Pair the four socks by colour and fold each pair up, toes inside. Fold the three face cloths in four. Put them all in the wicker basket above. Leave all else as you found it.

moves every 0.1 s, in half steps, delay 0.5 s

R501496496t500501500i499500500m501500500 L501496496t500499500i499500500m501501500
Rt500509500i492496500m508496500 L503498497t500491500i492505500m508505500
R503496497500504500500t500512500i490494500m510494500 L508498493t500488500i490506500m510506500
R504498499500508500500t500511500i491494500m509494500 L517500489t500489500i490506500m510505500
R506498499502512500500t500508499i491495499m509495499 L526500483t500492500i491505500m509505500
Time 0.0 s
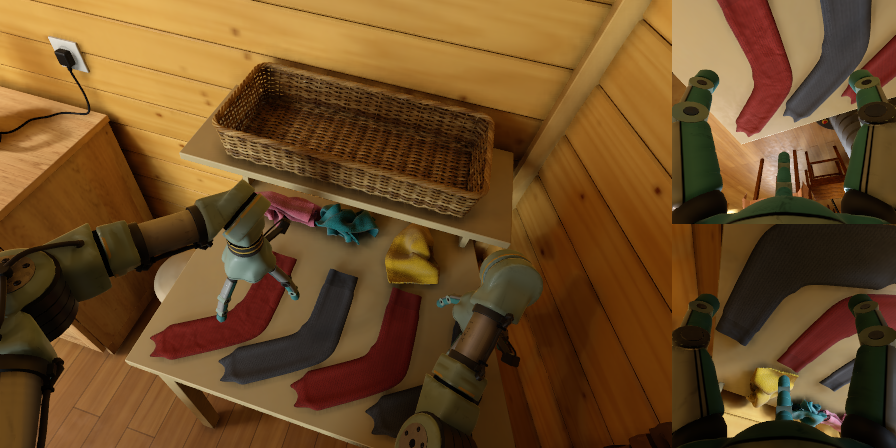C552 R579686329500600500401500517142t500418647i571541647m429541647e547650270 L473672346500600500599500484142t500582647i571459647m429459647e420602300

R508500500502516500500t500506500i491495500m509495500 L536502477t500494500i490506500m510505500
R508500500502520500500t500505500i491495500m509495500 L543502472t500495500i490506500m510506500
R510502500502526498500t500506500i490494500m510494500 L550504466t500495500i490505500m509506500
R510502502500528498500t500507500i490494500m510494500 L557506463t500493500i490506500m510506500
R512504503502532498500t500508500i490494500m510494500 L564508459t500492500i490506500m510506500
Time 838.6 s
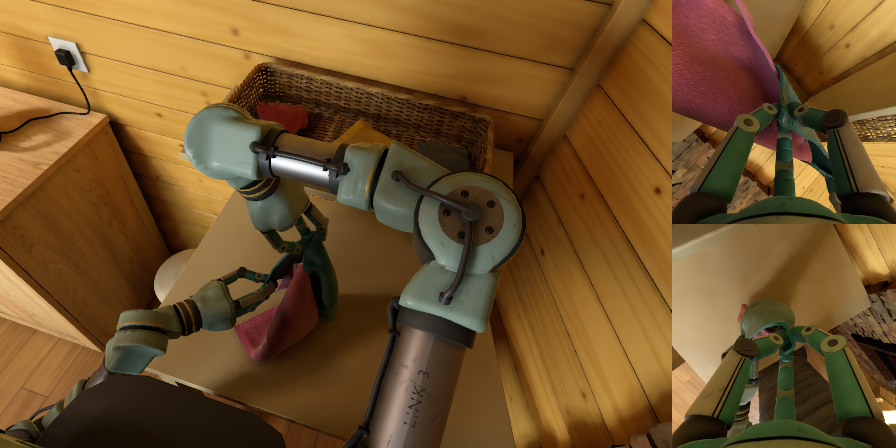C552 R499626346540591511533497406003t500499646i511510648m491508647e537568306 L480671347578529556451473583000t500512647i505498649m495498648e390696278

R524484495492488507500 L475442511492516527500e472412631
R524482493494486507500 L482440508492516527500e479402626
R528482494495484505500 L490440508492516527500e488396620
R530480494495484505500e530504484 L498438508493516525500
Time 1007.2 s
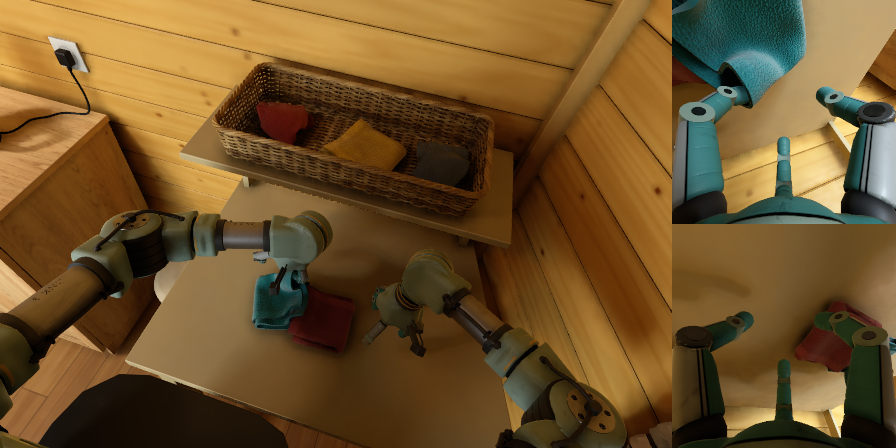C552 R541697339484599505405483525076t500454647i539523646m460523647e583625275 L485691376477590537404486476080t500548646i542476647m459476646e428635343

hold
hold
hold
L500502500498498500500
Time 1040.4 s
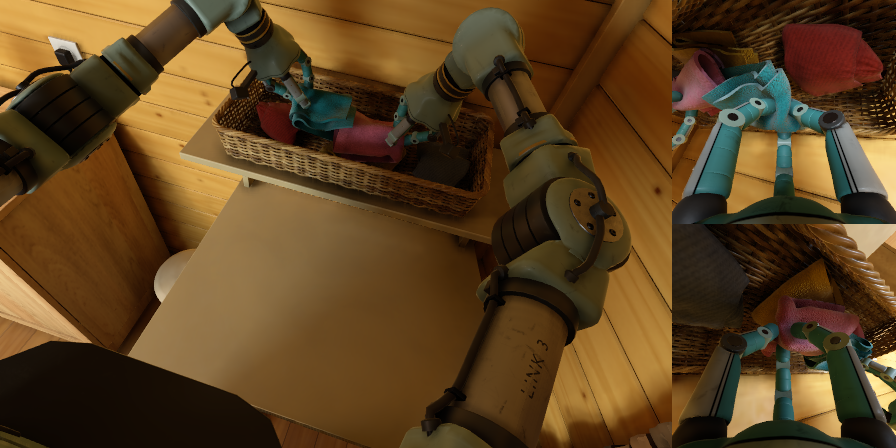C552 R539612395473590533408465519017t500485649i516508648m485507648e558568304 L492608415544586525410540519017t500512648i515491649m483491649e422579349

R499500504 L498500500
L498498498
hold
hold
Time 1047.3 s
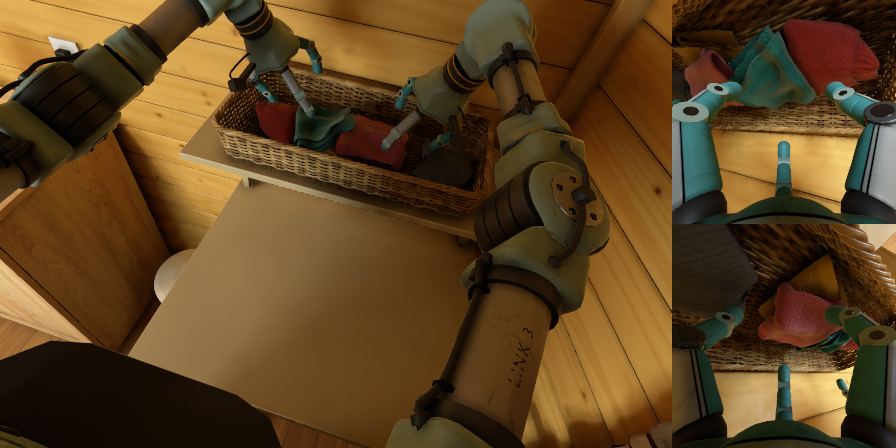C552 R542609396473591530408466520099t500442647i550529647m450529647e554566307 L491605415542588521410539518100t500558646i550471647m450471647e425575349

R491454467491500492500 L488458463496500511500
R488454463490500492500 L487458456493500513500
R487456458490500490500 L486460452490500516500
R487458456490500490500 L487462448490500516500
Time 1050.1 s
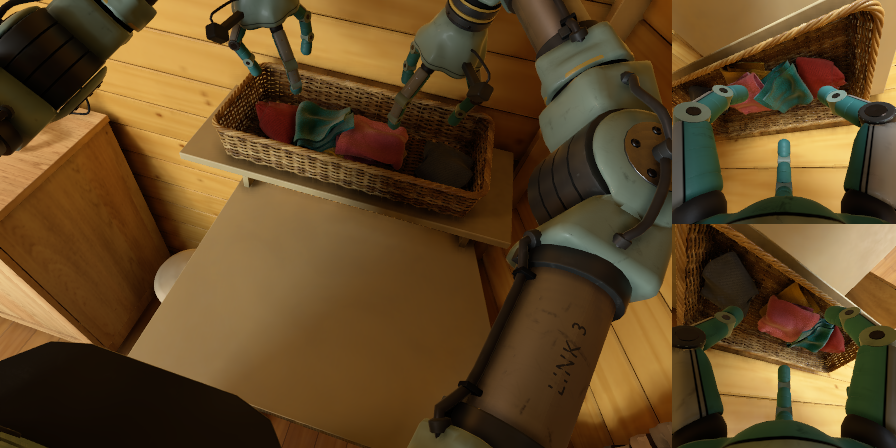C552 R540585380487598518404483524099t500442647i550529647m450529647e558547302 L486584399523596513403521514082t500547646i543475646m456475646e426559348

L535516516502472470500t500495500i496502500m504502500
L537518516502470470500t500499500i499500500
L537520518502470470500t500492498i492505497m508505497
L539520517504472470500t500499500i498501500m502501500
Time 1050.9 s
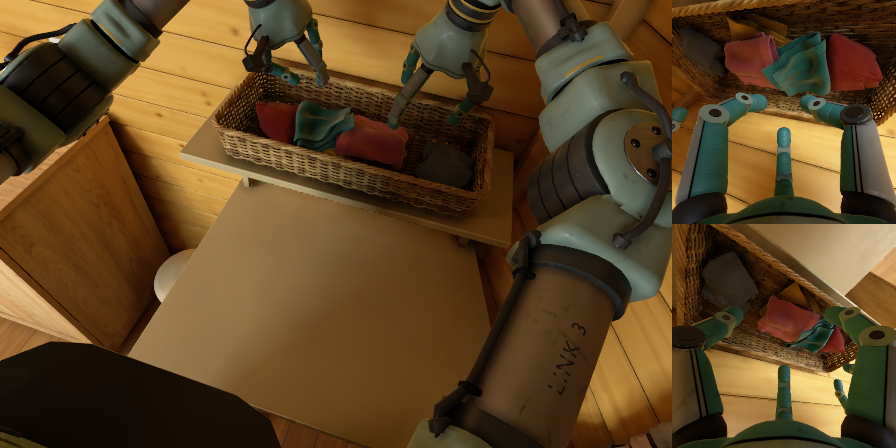C552 R540585380487598518404483524099t500442647i550529647m450529647e558547302 L497589404543587524412546490043t500529646i526485646m474485646e424569349

L530524511503486484500i502499501m498499501
L527526508502490490500
L523528507501494494500
L521534507
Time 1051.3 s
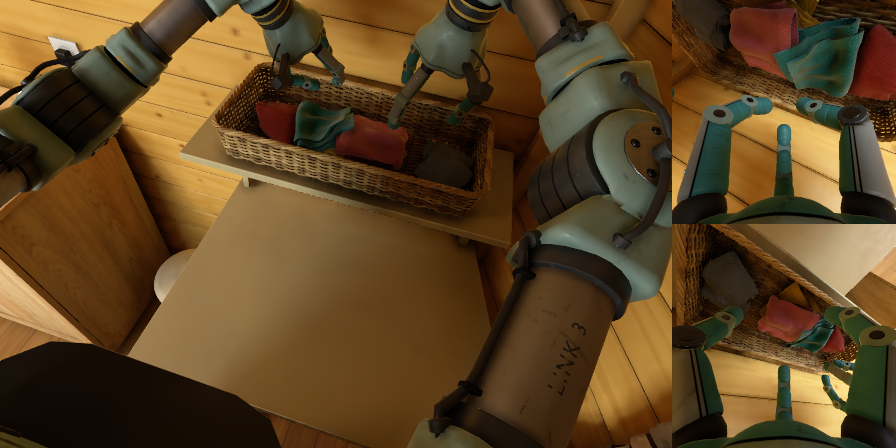C552 R540585380487598518404483524099t500442647i550529647m450529647e558547302 L504593408551580533422559478034t500526646i521488645m479488645e425576348

L518538504
L516542503
L514540501
L512538501
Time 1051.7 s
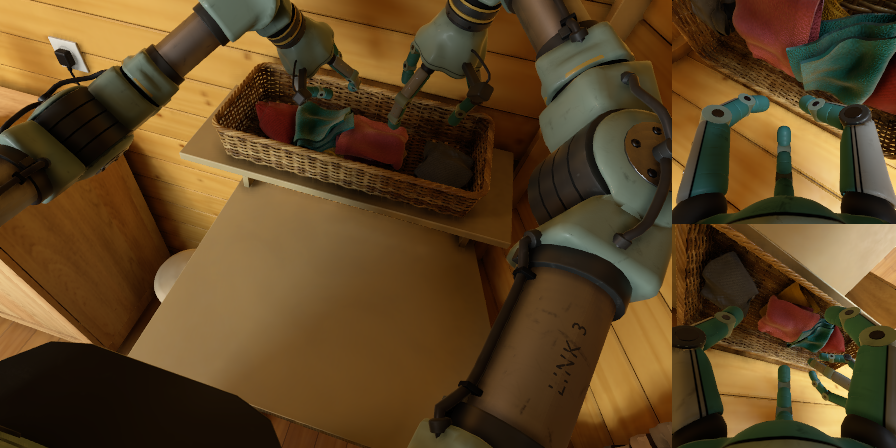C552 R540585380487598518404483524099t500442647i550529647m450529647e558547302 L510597411554575538430565472039t500528647i524486646m476486646e427581347

L509532498
L505526495
L504520493
L502514490
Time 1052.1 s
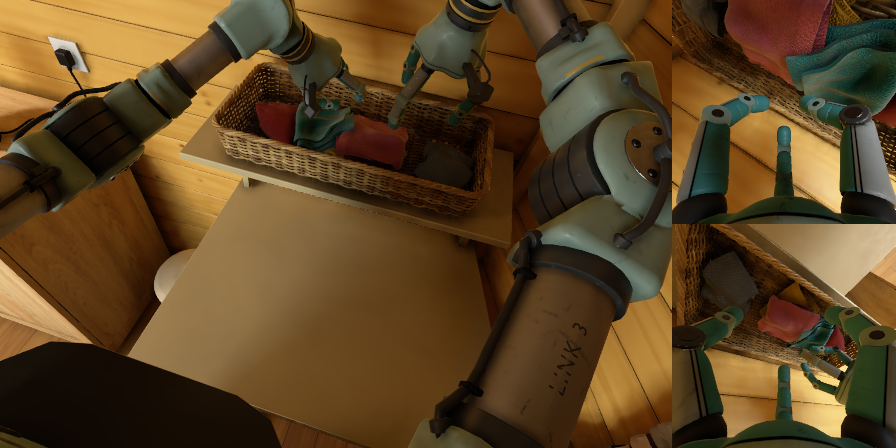C552 R540585380487598518404483524099t500442647i550529647m450529647e558547302 L513604412555574539430566472039t500528647i524486646m476486647e430584346

L502508490
L501502488
L501498486
L500496482
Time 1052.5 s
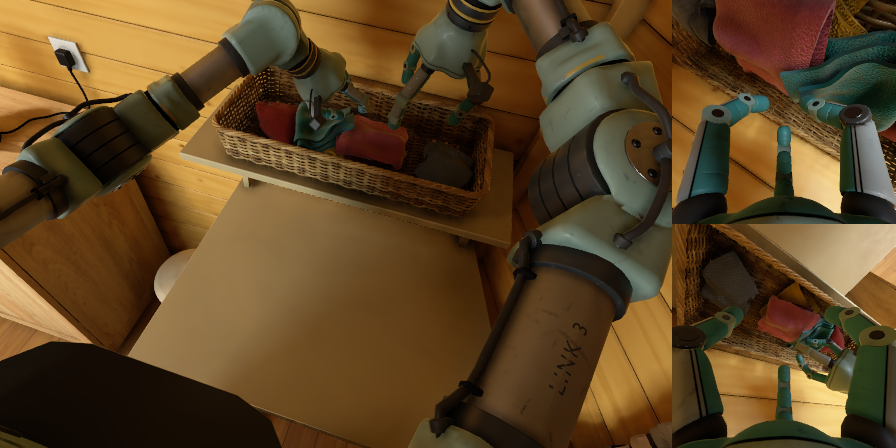C552 R540585380487598518404483524099t500442647i550529647m450529647e558547302 L515610413555574539430566472039t500528647i524486646m476486647e432586345

L498494479
L499494477
L497494477
L497494477
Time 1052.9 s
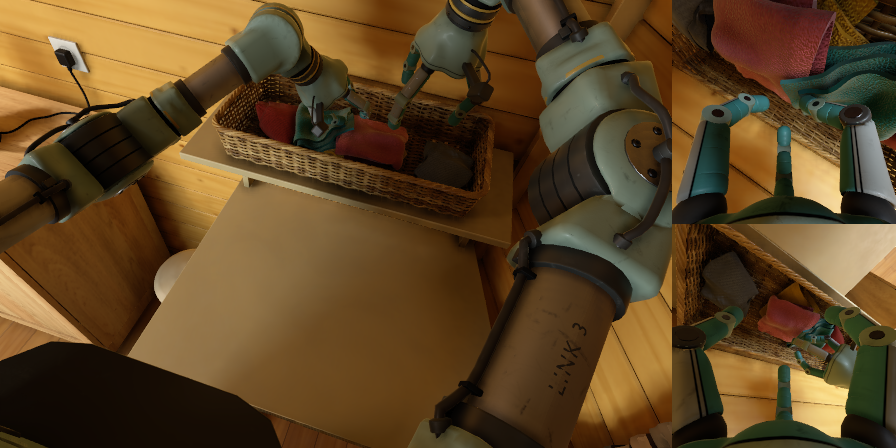C552 R540585380487598518404483524099t500442647i550529647m450529647e558547302 L516612411555574539430566472039t500528647i524486646m476486647e432588344

L497494477
L498494479
L498492483
L497490485
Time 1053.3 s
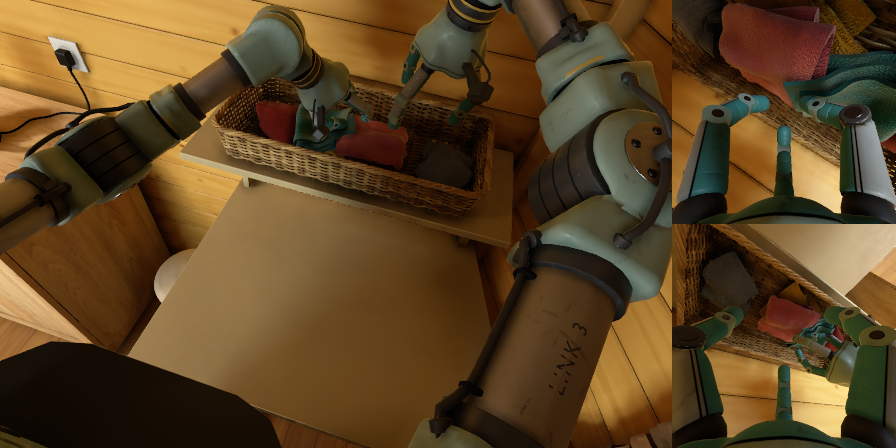C552 R540585380487598518404483524099t500442647i550529647m450529647e558547302 L517611409555574539430566472039t500528647i524486646m476486647e432589344

L494482489
L494474490
L491460494
L489450496
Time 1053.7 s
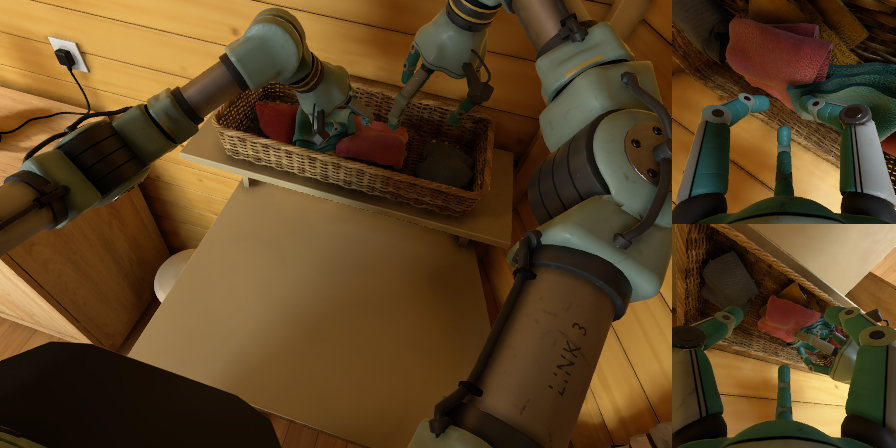C552 R540585380487598518404483524099t500442647i550529647m450529647e558547302 L517611406555574539430566472039t500528647i524486646m476486647e430591344

L489452496
L491460496
L493474496
hold
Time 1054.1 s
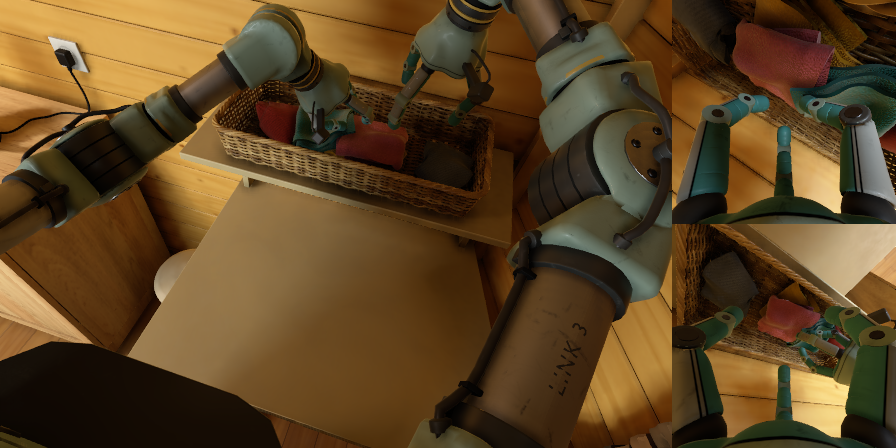C552 R540585380487598518404483524099t500442647i550529647m450529647e558547302 L516608404555574539430566472039t500528647i524486646m476486647e430591344

hold
L497496497
L497496497
hold
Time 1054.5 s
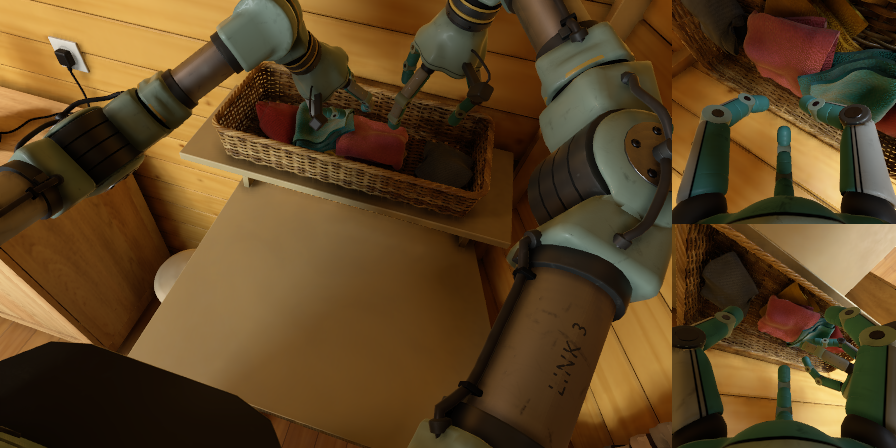C552 R540585380487598518404483524099t500442647i550529647m450529647e558547302 L515602404555574539430566472039t500528647i524486646m476486647e429587345

hold
L497496497
L496496499
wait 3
R497496493t500496500i503502500m497502500 L493492496500502502500t500504500i504497500m496498500
R498494491t500488500i511506500m489506500 L487486495499504504500t500513500i511493500m489494500
R497492485t500483500i517510500m483510500 L477474491498506508500t500520500i518490500m482490500
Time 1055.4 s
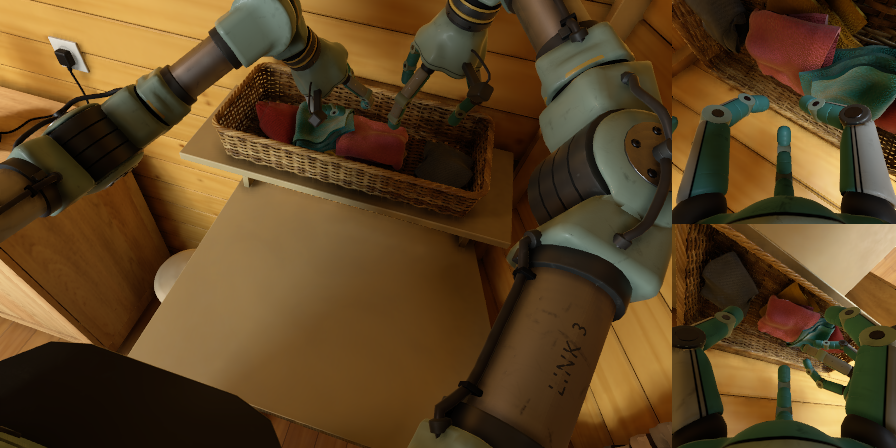C552 R540585380487598518404483524099t500442647i550529647m450529647e558547302 L515601404555574539430566472039t500528647i524486646m476486647e429586346

R496490481t500482500i517510499m482510499 L470464489498510510500t500525500i522488500m478487500
R495490474 L460456485495514513500t500526500i524487500m477486500
R494490472t500492500 L454452484495516515500t500524500i524486500m476486500
R495490468t500497499i502501500 L449452481494516517500t500523500i523486499m477487499
R495490468t500499500 L447454480494516519500
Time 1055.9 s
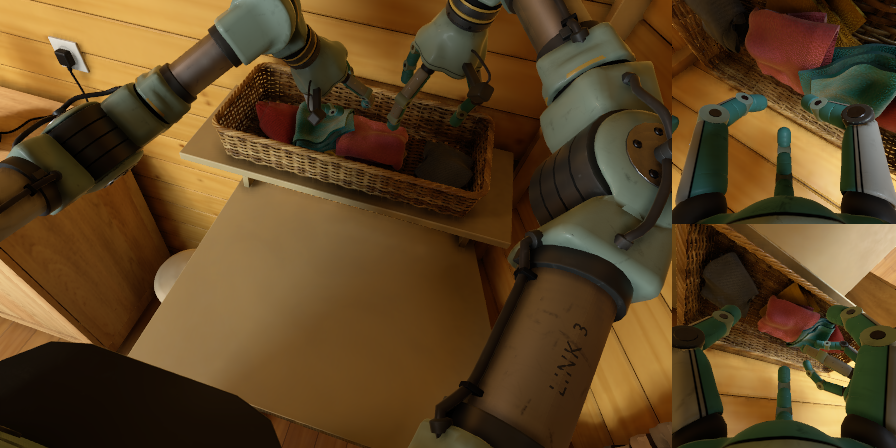C552 R540585380487598518404483524108t500437647i554531647m447531647e558547302 L515600404554575538429565472049t500533647i528484646m472484647e429585346

R495490466 L447460480494516519500t500509500i508495499
R493492466 L450466477494516517500t500505499
R491494465 L453476473495516515500t500502499
R489496465 L451482469497516514500
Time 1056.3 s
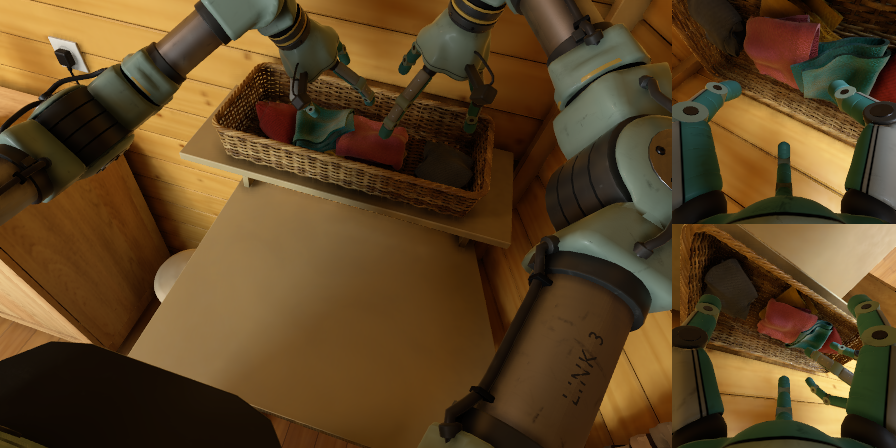C552 R540584377487598518404483524142t500419647i570541646m429541646e561547300 L509594403552579533424560476113t500565647i556468647m445468648e427580347

R486496462498500502500 L451486463497516514500
R483498457 L446488456497516514500
R479498455 L443488449497518514500
R478498452500500502500 L440490444497518514500
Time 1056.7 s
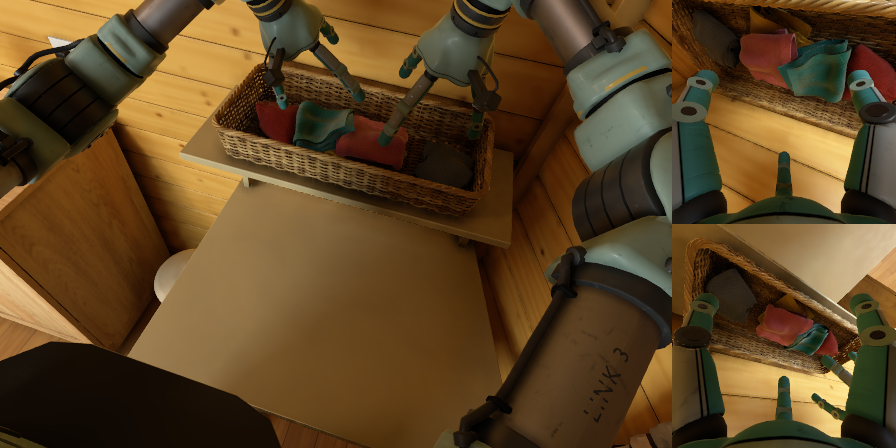C552 R539583372487598518404483524142t500417647i571541646m429541646e565546296 L501588400546585526416551482142t500582647i571459646m429459646e424573349

R476498452 L441490440497518514500
R474498449499500504500 L440490436497518516500
R474500449 L443490434497518516500
R474498451497498503500 L443492434497518514500
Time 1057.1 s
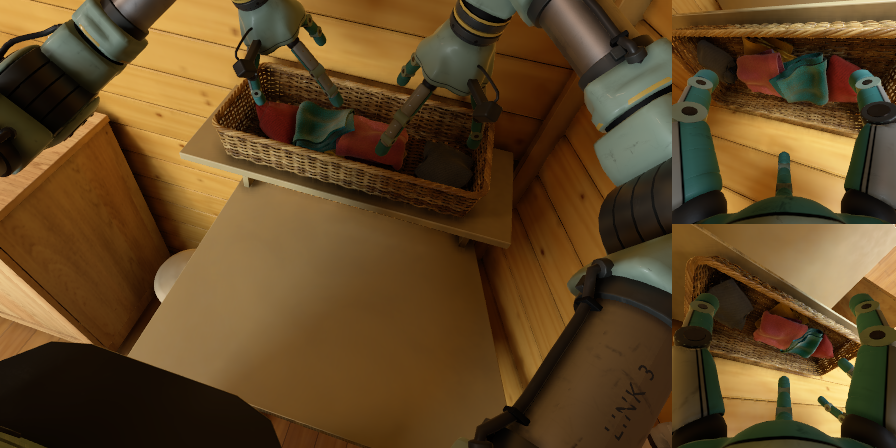C552 R538583366487598518404483524142t500418647i571541646m429541646e569546292 L493586394541589520411544489142t500582646i571459646m429459646e418571350

R473498453 L444494437497516514500
R473498455 L448494440497516512500
R474498458498500502500 L451494442497514512500
R478500460 L456494448498514510500e470484498
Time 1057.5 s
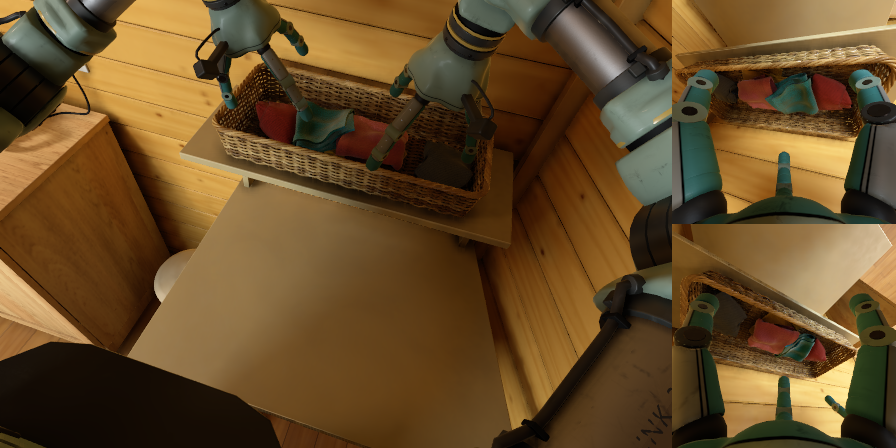C552 R534583359486597517405482524142t500418647i571541646m429541646e573545288 L484585385536592515407536498142t500582646i571459646m429459646e408568351

R481498465 L461494453498512510500e474488498
R484500470500500502500 L468496460496508507500e482492498
R486496479 L476494470499506506500
R491500486500500502500 L484498478499504504500
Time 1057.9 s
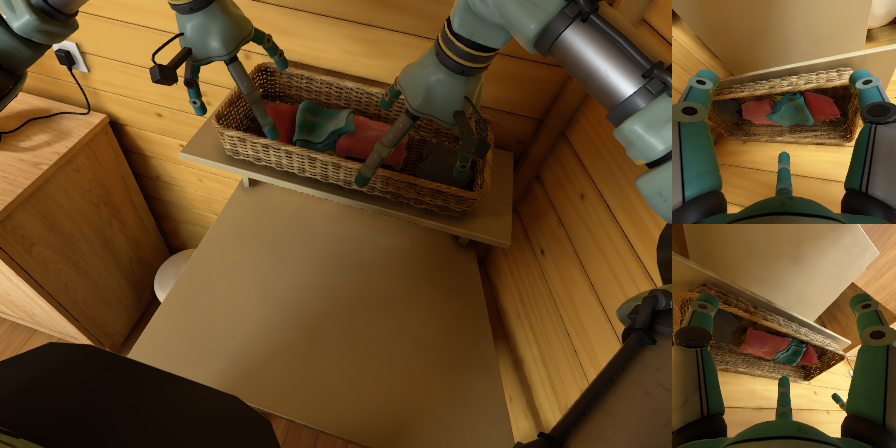C552 R530583351484597516405481523142t500418647i571541646m429541646e576545284 L475584374530595511405529506142t500582646i571459646m429459646e399564352

R494500490 L491498486
hold
hold
hold
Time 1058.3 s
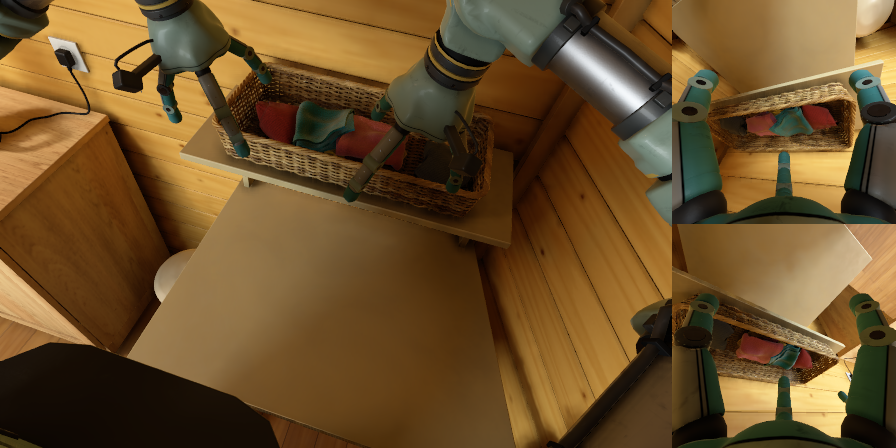C552 R527583345484597516405480524142t500418647i571541646m429541646e577544282 L468583366525596508404524513142t500582646i571459646m429459646e393561351

hold
hold
L500498498
hold
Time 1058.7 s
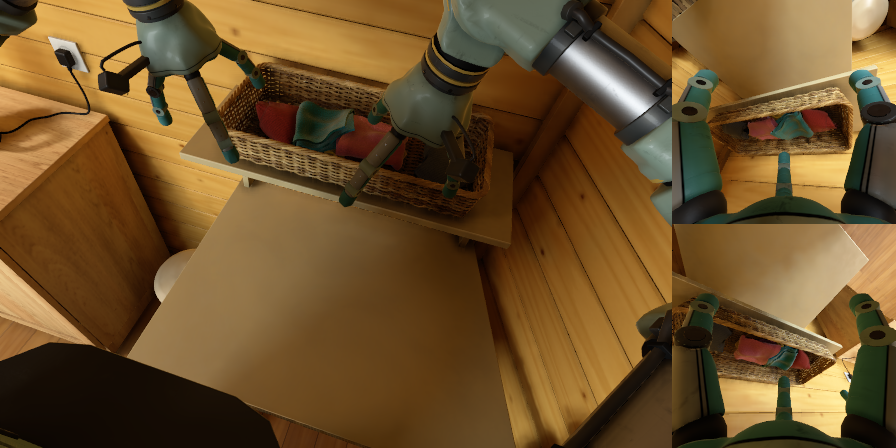C552 R526584344483597516405480524142t500418647i571541646m429541646e578544281 L466583364524597508404522514142t500582646i571459646m429459646e391560351

hold
hold
hold
hold
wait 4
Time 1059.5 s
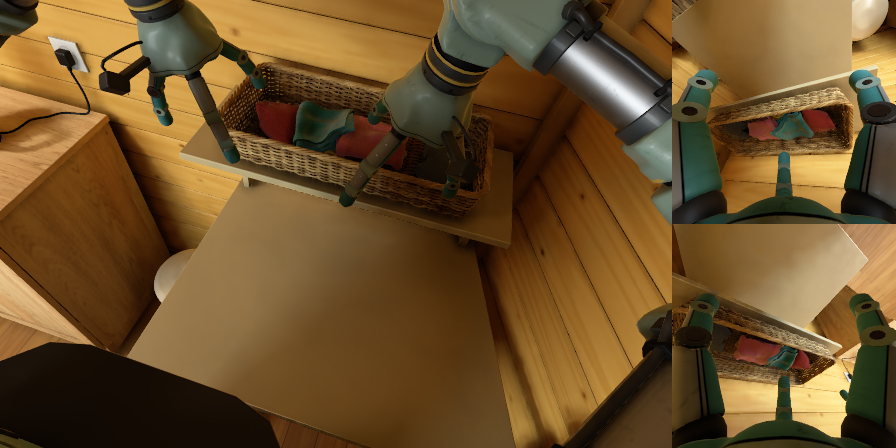C552 R526584344483597515405480524142t500418647i571541646m429541646e578544281 L466583364524597508404522514142t500582646i571459646m429459646e392560351

hold
hold
hold
hold
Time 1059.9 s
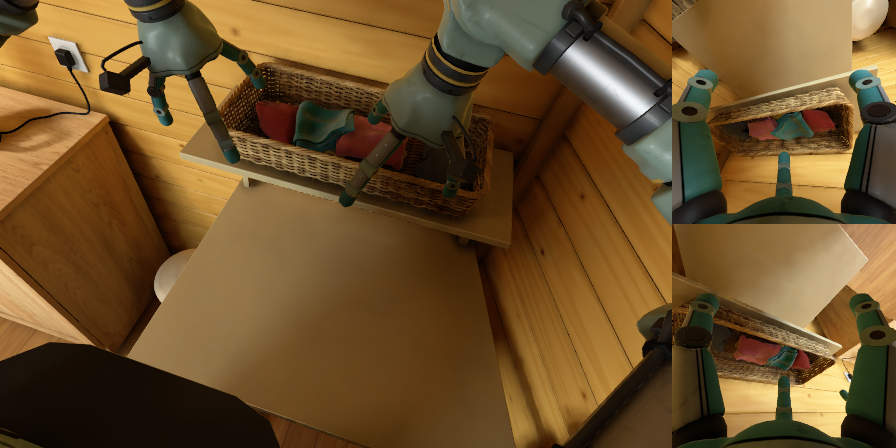C552 R526584344483597515405480524142t500418647i571541646m429541646e578544281 L466583364524597508404522514142t500582646i571459646m429459646e392560351

hold
hold
hold
hold
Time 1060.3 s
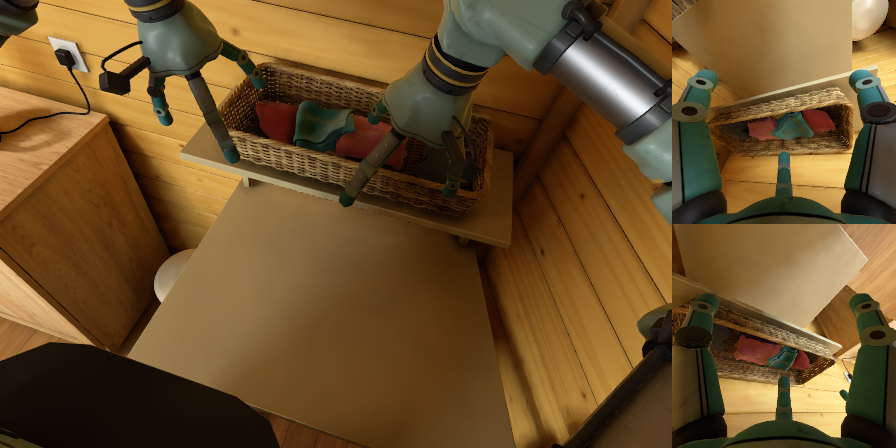C552 R526584344483597515405480524142t500418647i571541646m429541646e578544281 L466583364524597507404522514142t500582646i571459646m429459646e392560351

done
